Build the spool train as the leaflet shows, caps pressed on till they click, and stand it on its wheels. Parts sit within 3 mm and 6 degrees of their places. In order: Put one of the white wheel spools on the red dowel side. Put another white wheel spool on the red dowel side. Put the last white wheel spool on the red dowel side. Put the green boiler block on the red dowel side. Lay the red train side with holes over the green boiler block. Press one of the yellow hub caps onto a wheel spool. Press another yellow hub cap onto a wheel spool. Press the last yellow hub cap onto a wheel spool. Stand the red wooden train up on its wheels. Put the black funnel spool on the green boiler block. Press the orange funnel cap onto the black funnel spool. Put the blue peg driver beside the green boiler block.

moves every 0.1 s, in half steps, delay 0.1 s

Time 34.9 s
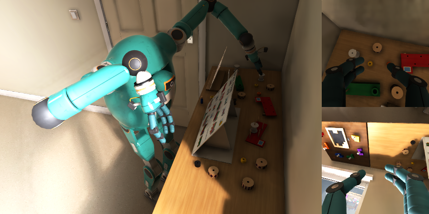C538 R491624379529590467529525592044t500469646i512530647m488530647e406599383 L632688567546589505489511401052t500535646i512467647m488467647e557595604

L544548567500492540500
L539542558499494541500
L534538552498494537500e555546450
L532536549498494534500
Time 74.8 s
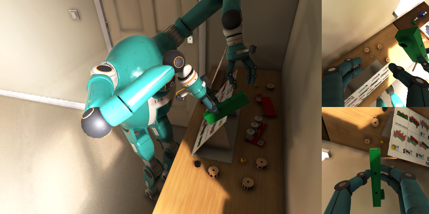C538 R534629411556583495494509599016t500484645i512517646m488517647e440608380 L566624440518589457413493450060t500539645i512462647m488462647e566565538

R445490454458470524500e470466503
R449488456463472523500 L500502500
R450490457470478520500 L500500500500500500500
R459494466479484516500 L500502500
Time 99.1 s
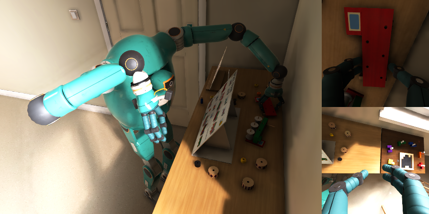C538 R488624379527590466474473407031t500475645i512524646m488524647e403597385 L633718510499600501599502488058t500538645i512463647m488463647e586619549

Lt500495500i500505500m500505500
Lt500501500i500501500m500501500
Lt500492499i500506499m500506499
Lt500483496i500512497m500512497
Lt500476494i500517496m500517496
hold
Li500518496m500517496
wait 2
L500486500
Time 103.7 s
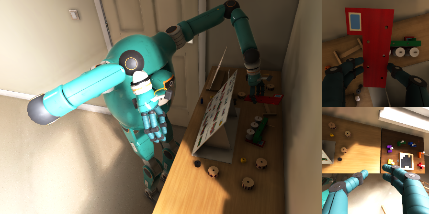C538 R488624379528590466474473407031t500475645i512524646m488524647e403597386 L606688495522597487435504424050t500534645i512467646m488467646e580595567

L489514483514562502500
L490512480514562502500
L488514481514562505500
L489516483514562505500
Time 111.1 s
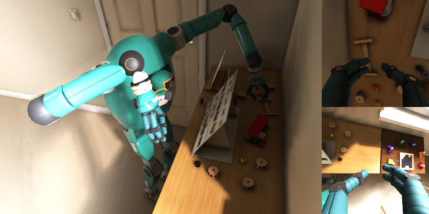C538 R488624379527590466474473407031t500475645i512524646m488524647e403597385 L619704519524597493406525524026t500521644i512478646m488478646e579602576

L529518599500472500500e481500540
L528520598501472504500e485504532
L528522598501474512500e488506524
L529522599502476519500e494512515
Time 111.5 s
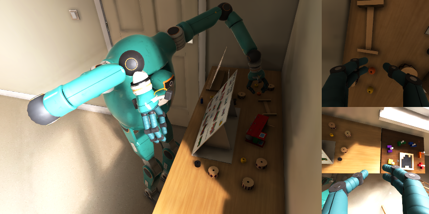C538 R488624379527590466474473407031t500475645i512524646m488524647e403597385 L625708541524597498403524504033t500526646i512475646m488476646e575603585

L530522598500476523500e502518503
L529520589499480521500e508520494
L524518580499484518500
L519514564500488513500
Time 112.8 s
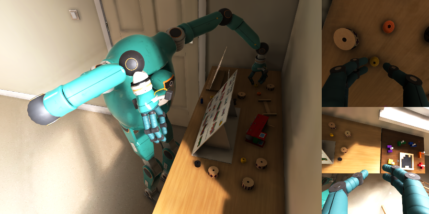C538 R488624379527590466474473407031t500475645i512524646m488524647e403597385 L633715573502600500402502480033t500526646i512475646m488476646e576610586

hold
hold
L500504500
L500508500
L501512502
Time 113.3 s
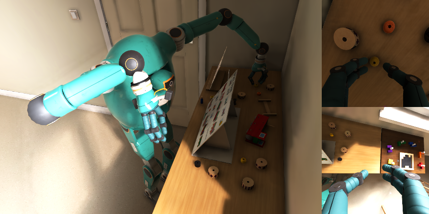C538 R488624379527590466474473407031t500475645i512524646m488524647e403597386 L633716573502600500402502479033t500526646i512475646m488476646e576610586

L501512502502500499500
L500510500
L500510500
L500512500
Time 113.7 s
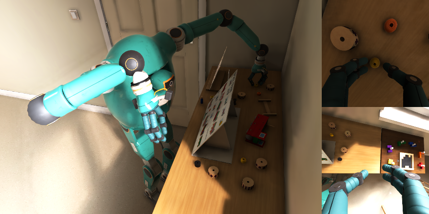C538 R488624379527590466474473407031t500475645i512524646m488524647e403597386 L634718573503600501402503479033t500526646i512475646m488476646e576612585

L500512500
L500510500
L500510500
L500512500
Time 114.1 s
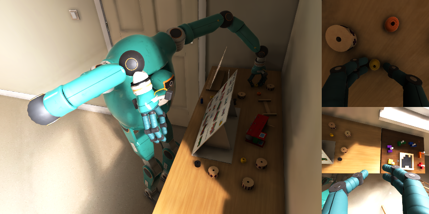C538 R488624379527590466474473407031t500475645i512524646m488524647e403597385 L634721573503600501402503479033t500526646i512475646m488476646e577613584

L500500500
hold
hold
hold
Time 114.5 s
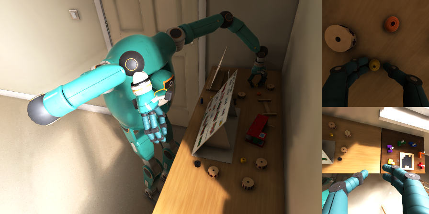C538 R488624379527590466474473407031t500475645i512524646m488524647e403597385 L634721573502600501402503479034t500526645i512475646m488476646e577614584

hold
hold
Lt500495500i500504500m500504500
hold
Lt500495500i500504500m500505500
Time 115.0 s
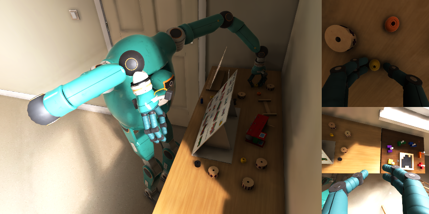C538 R488624379527590466474473407031t500475645i512524646m488524647e403597386 L634721573503600501402503479033t500526646i512476646m488476646e577613584

Lt500495500i500504500m500505500
Lt500495500i500504500m500504500
Lt500495500i500504500m500505500
Lt500495500i500504500m500505500
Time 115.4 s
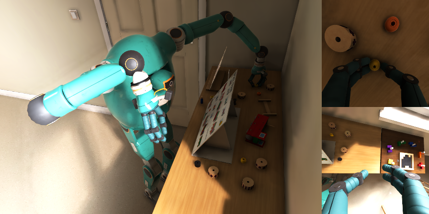C538 R488624379527590466474473407031t500475645i512524646m488524647e403597386 L634721573503600501402503479021t500519646i512481646m488482646e577613584

L500500500t500500499i500504500m500499500
Lt500498499i500501500m500501499
Lt500492497i500504498m500506498
Lt500487495i500507497m500510497
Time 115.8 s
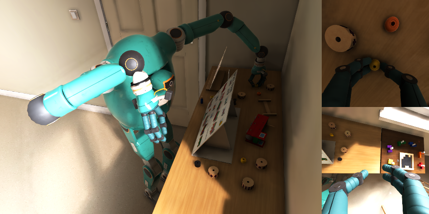C538 R488624379527590466474473407031t500475645i512524646m488524647e403597385 L634721573503600501402503479019t500519646i512483647m488482647e577613584

Lt500488496
hold
Li500507498
hold
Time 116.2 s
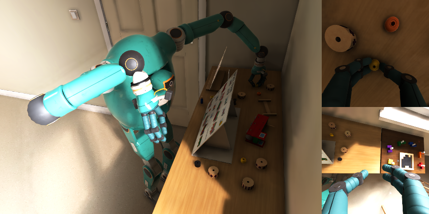C538 R488624379527590466474473407031t500475645i512524646m488524647e403597386 L634721573503600501402503479016t500516645i512484646m488483646e577613584

Lt500489496m500510497
Li500508497
L500494500
L502472496t500488495i500509497
L505450486500502497500m500511496
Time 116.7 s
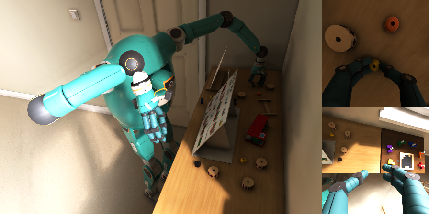C538 R488624379527590466474473407031t500475645i512524646m488524647e403597385 L634720573503600501402503479015t500516645i512484646m488484647e577613584

L508440458500502490500
L512444427499500483500t500487495
L515454408500500477500i500509497
L513464399498500474500
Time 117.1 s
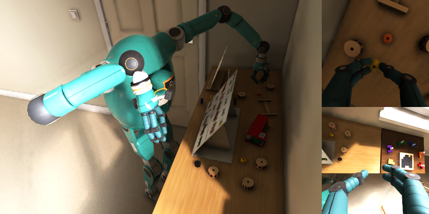C538 R488624379527590466474473407031t500475645i512524646m488524647e403597386 L635709565510600501402509480015t500516645i512484646m488484647e574606587

L510474399496500478500i500510497m500512496
L509478397493500485500t500486494i500510496
L503480396494500492500m500512495e520492454
L498484396493500498500
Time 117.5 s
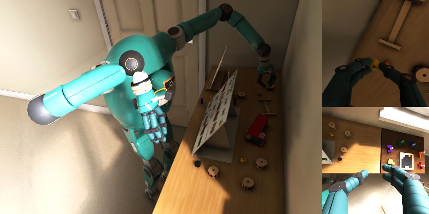C538 R488624379527590466474473407031t500475645i512524646m488524647e403597385 L638702543525597498405524480015t500516645i512484646m488484647e576603582

L489486395494502499500
L480488399494502502500
L470490399494502502500
L461492401494500502500
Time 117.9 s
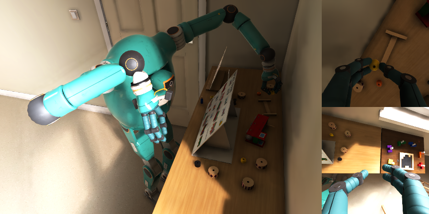C538 R488624379527590466474473407031t500475645i512524646m488524647e403597385 L636699520526596494405524479015t500516645i512484646m488484646e580603572

L452494406494500502500
L444496412495500504500e508490451
L439498415498502507500
L433500417501502512500
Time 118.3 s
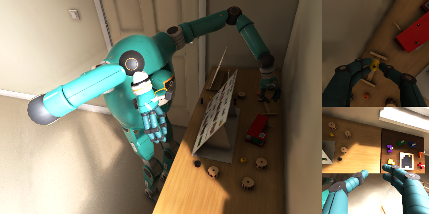C538 R488624379527590466474473407031t500475645i512524646m488524647e403597385 L626698499524597490405522479015t500516645i512484646m488484646e583602561

L429504421508500519500
L428506424511500524500
L433510433512500521500
L437512442511500517500
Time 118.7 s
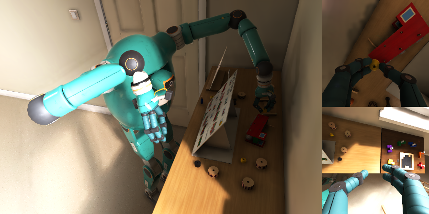C538 R488624379527590466474473407031t500475645i512524646m488524647e403597385 L611698482512599494403510480015t500516645i512484646m488484646e584603547

L450514455509500511500e495508441
L465516469
L482512483501500502500
L492512496
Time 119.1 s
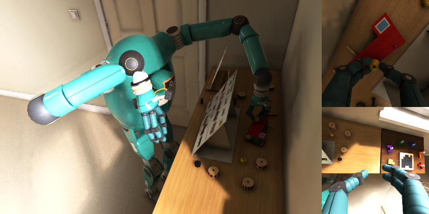C538 R488624379527590466474473407031t500475645i512524646m488524647e403597386 L600701471503600500402503480015t500516645i512484646m488484646e583605534

hold
L500502500
hold
hold
hold
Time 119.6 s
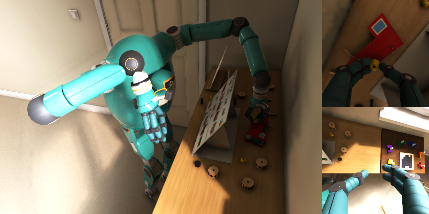C538 R488624379527590466474473407031t500475645i512524646m488524647e403597386 L599703471503600500402503480015t500516645i512484646m488484646e583606533

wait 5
L500504500
L500508500
L500512500
L500512500
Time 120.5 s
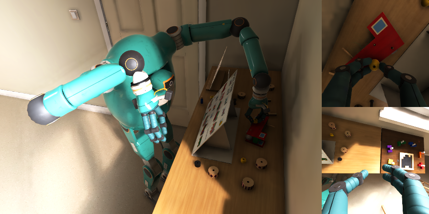C538 R488624379527590466474473407031t500475645i512524646m488524647e403597386 L599704471503600500402502480015t500516645i512484646m488484646e583607533

L500510500
L500510500
L500512500
L500512500
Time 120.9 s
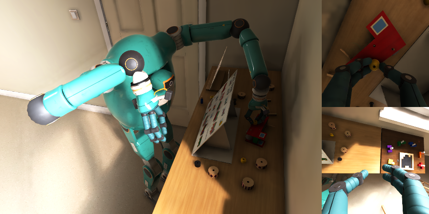C538 R488624379527590466474473407031t500475645i512524646m488524647e403597386 L599706471503600500402502480015t500516645i512484646m488484646e583608532

L500500500
hold
hold
hold
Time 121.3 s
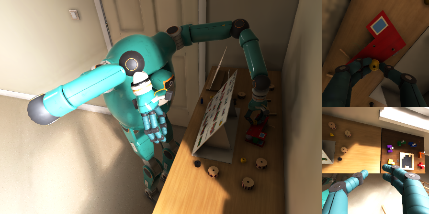C538 R488624379527590466474473407031t500475645i512524646m488524647e403597386 L599706471502600500402503480015t500516645i512484646m488484646e583608532

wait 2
Lt500483492i500513495m500515494
L501506502t500476488i500518492m500521491
L501510502t500475487i500519492
L501514502m500521491
L500520500
